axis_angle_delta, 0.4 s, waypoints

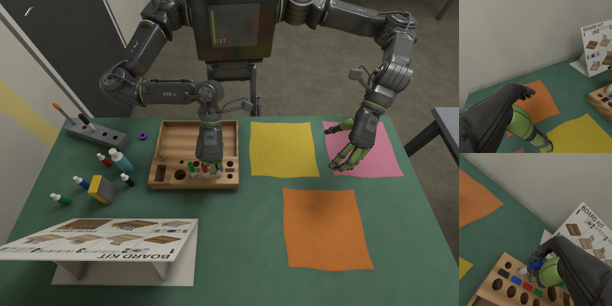R 522 -73 135, 3 -1 -100, 100 -6 3, 9, tips 15 34 124, 23 55 125, 6 60 126, -10 43 56, -22 42 51. L 522 258 203, -5 -46 -89, -99 11 0, 96, tips 15 12 123, 21 -106 124, 4 -106 125, -13 -107 122, -28 -104 102. Base. Camera 858 -33 760, -51 0 -86, 4 100 -2

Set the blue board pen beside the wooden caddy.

right position: 0.0 0.0 -1.1; gripper: 0.0; thumb: 0.0 1.4 -0.5; index: -0.1 -0.3 -0.1; middle: 0.0 -1.0 -0.5; ring: 0.0 0.0 0.0; little: 0.0 0.0 0.0
left position: 0.0 0.0 0.0; rotation: 0.97 -0.25 -0.02 0.1
base: 0.0 0.0 0.0
